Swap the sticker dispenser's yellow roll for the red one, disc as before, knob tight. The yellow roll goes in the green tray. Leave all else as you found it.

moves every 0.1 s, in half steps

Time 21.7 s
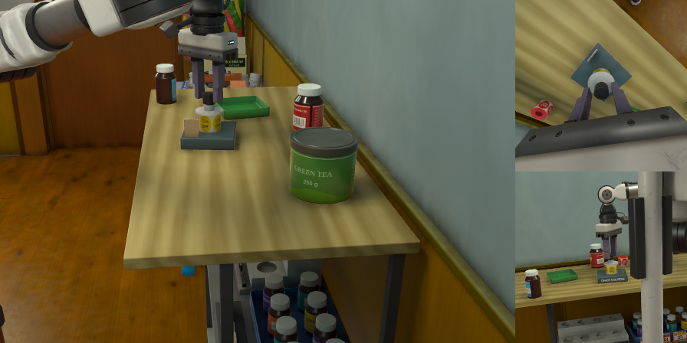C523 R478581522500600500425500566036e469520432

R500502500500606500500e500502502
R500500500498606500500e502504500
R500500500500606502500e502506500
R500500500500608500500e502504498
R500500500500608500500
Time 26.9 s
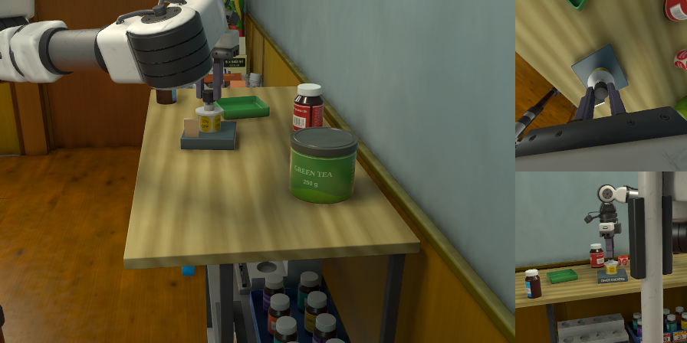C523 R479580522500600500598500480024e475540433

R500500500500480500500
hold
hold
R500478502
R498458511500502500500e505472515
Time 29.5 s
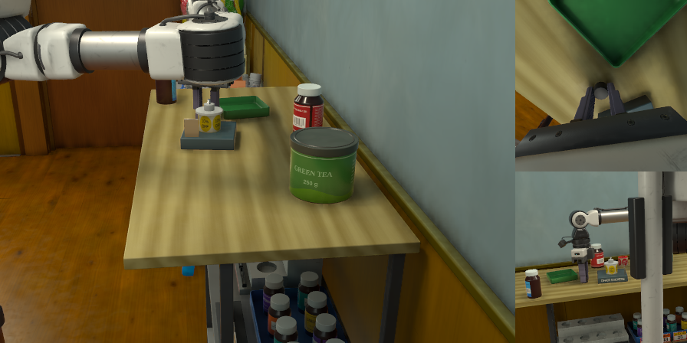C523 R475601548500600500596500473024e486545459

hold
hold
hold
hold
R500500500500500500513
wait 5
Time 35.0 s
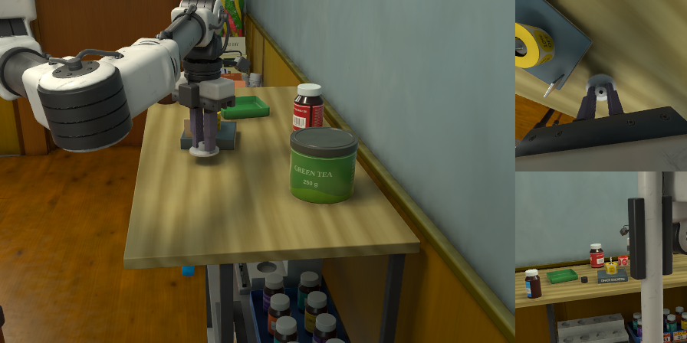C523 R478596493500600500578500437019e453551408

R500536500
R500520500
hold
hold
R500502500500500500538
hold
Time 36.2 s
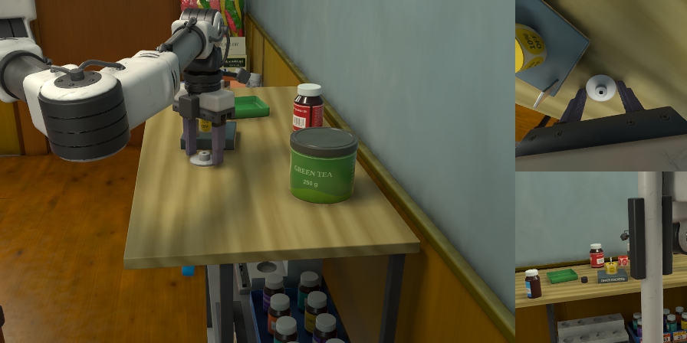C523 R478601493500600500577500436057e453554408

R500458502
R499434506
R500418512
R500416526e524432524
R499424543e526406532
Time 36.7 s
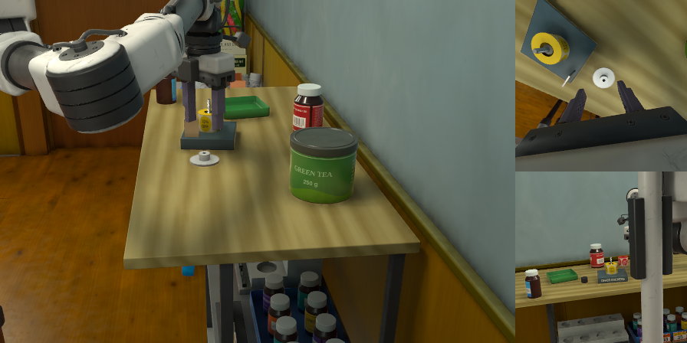C523 R478583496500600500577500437057e457543411

R501446565e537414549
R500470583e552444568
R501488589e559474575
R500500583e553486572
R500514559e535494551
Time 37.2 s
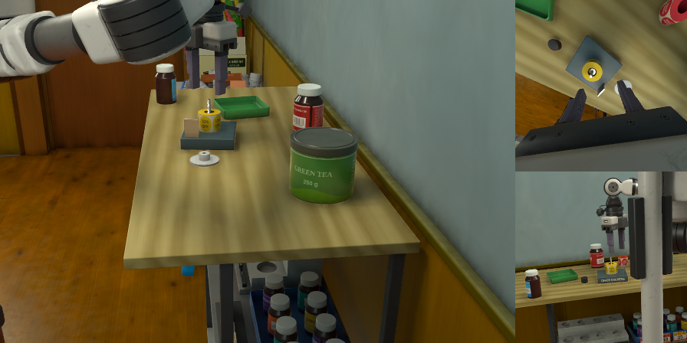C523 R478575517500600500577500436057e470529429

R501524532
R502518512
hold
hold
hold
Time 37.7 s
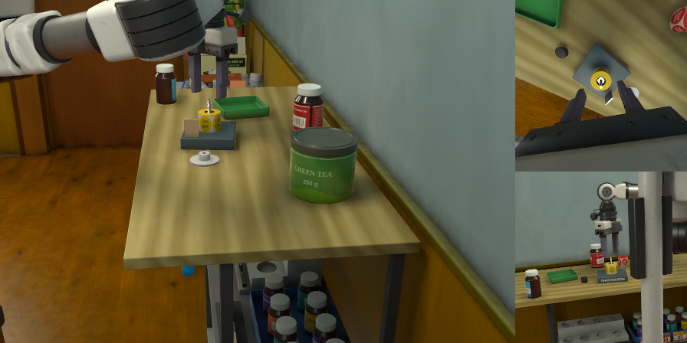C523 R479578521500600500577500436057e473530432

R500518500
R500538500
R500548500e504522497
R500548500e502516498
R498542500
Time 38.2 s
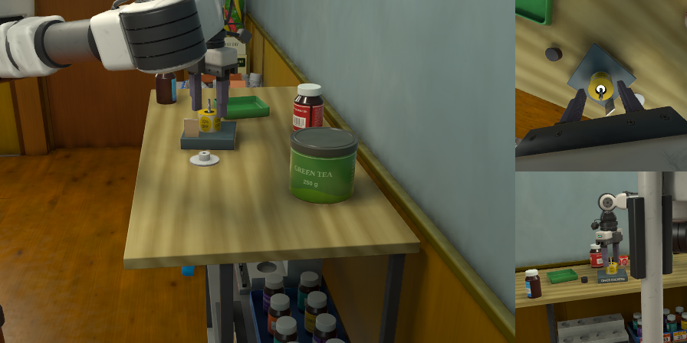C523 R479589522500600500577500436057e473534432

R500532500
R500516500
hold
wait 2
R500500500500500500481
hold
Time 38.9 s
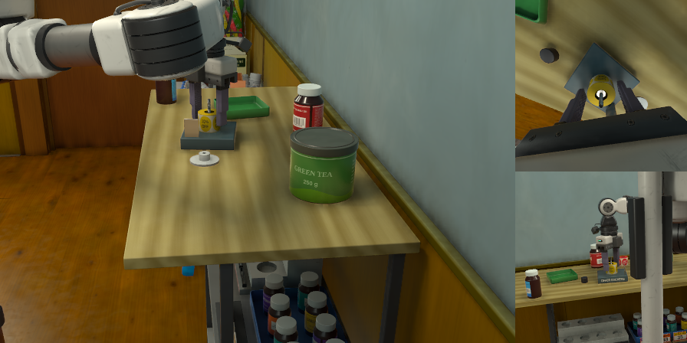C523 R479592522500600500577500436057e474536432

hold
hold
hold
hold
R500486500500500500493
R500464500500500500504
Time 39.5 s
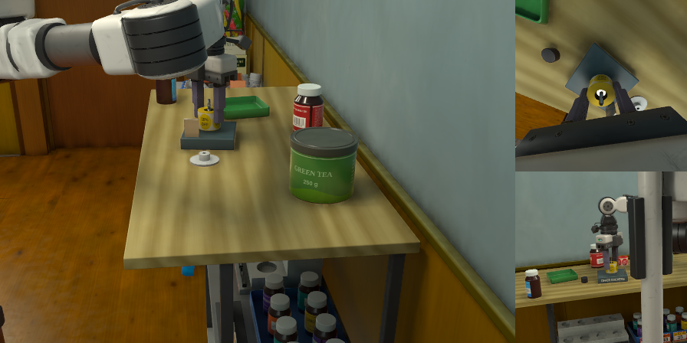C523 R478590522500600500577500436043e474536432

R500436500e494466503
R502412502e493452505
R506416523
R514446560
R521476590e537476589
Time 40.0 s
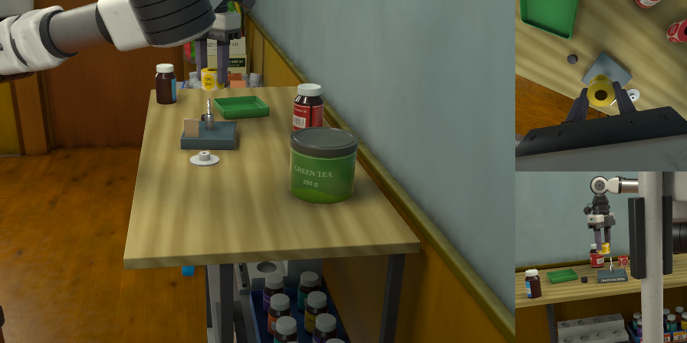C523 R481572530500600500577500436043e475526439

R526492603e538482601
R526498607e534490604
R526502607e528496603
R526506605e521502602
R526512605e515506601
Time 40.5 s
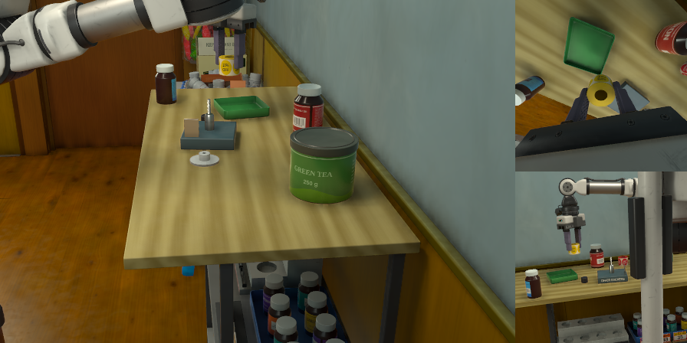C523 R488572559499600500577500436043e484524467

R524532593e511516589
R521560574e509530567
R514574548e508534545
R506568523
R501546506
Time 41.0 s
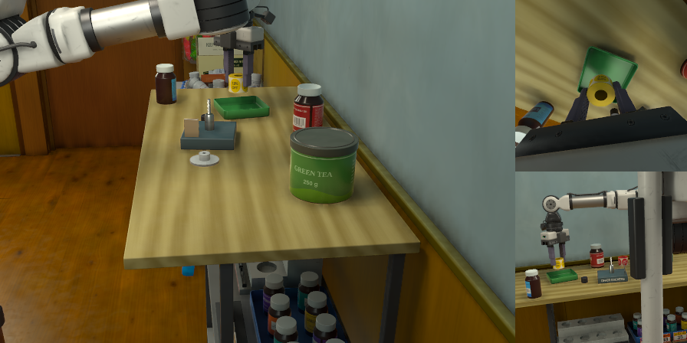C523 R491587573500600500577500436043e486531483

R500520500
hold
hold
R504512487
R508524476
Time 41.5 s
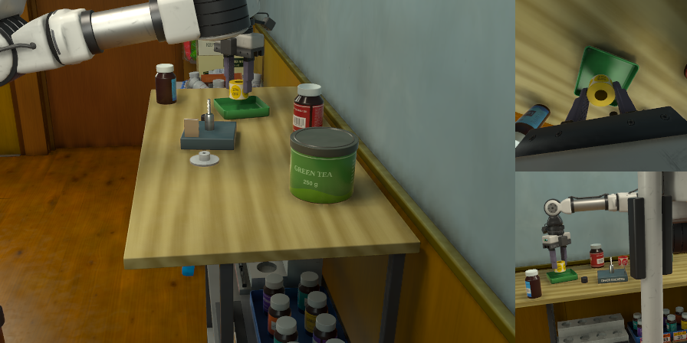C523 R492590571500600500577500436043e487533482

R507532481
R503534493
R500530500e502510500
R498522500e500502502
hold
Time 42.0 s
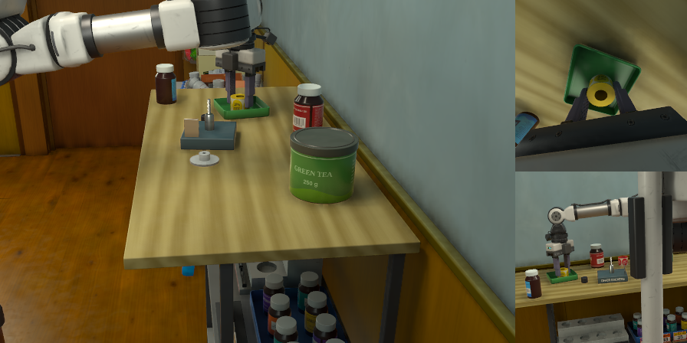C523 R493597570500600500577500436043e487536480

hold
hold
R500500500
hold
hold
hold
R500500500500500500512
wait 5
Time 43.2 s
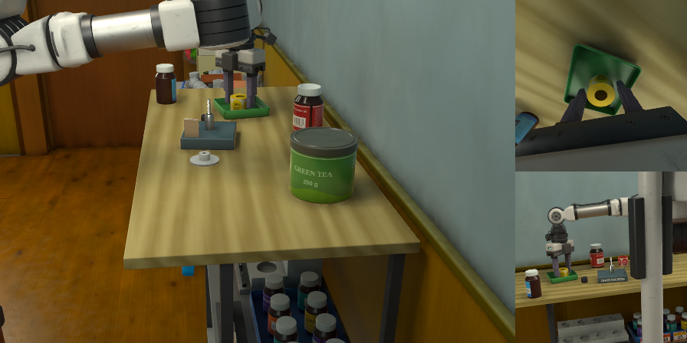C523 R493597570500600500577500436055e487536480

hold
R500482500
R500458500
R500442488500510500500
R499440472500524500500e493464471
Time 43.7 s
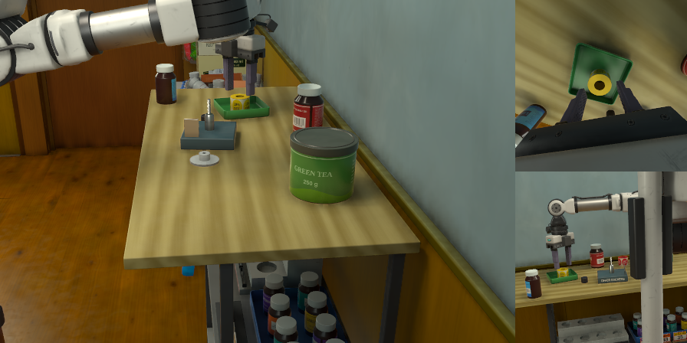C523 R493588568500600500574500432055e487533479

R499458456500532500500e491464461
R497482448500534500500
R497496448500534500500
R500498451498536500500
R498500454498536500500
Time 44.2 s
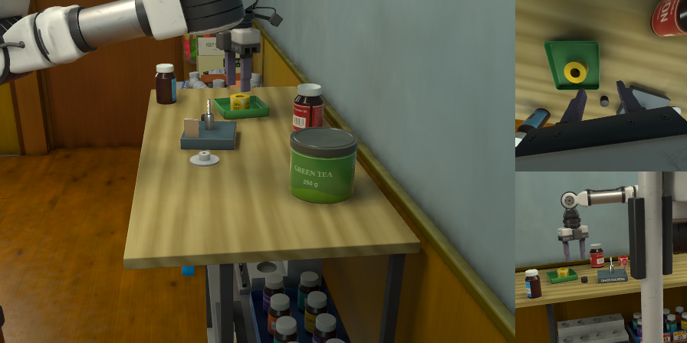C523 R492584555500600500548500412055e485528466

R498500454500534500500e488488455
R499500456500534502500e486484456
R499500458500536502500
R502500461500536500500
R503500461500534500500
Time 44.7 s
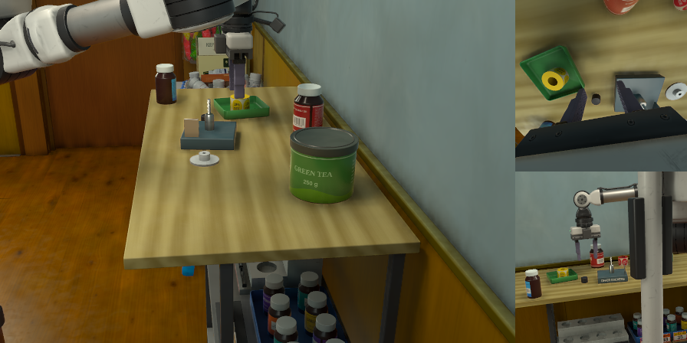C523 R492584544500600500519500402055e481525454

R503500461500534500500
R506500462498536500500e486490468
R510500464498536500500e485486470
R512500463500534500500e484490468
R514500465500534500500e485492470
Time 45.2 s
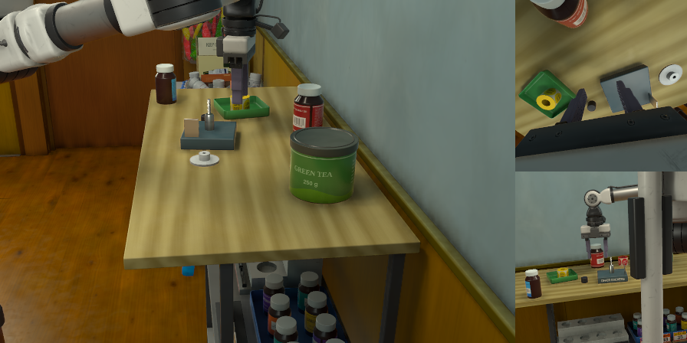C523 R494584533500600500483500401055e477523445

R517500467500534500500e485492474
R519500466500536500500e485494474
R521500468500536500500e486494476
R523500470500534500500e486494480
R525500469500534500500e487492482
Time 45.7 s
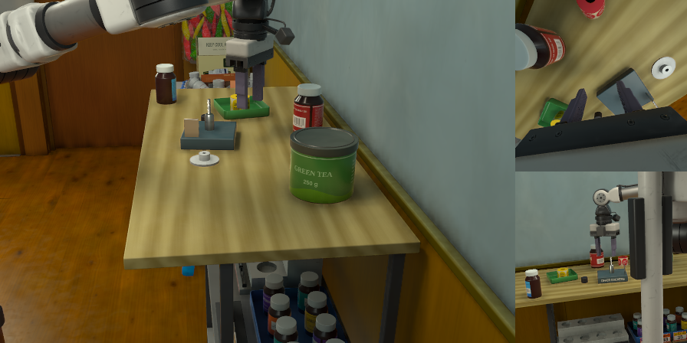C523 R499584524500600500452500413055e473521438

R528500471500536500500
R530500473500536500500
R532500476500534500500
R534500476500534500500
R538500475500534500500
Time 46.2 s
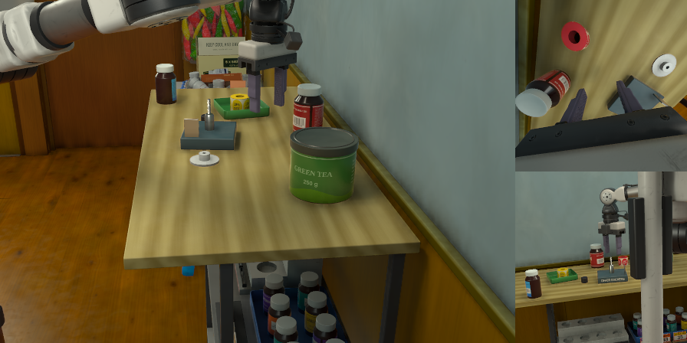C523 R508584517500600500425500433055e471520435

R540500475500534500500e505522495
R543500477500536500500e505524495
R546502474500536500500
R552500471500534500500
R557500468500534500500
